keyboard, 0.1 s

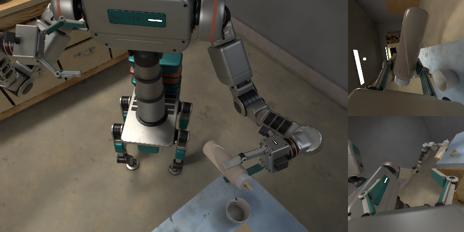R -265 527 618, 99 14 8, 2 41 -91, 144. L 172 727 317, -93 12 -35, 21 94 -25, 57. Camera 885, 1 81 58, 100 -1 0

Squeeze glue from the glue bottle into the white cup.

L> a3 s1 i4 j2 x3
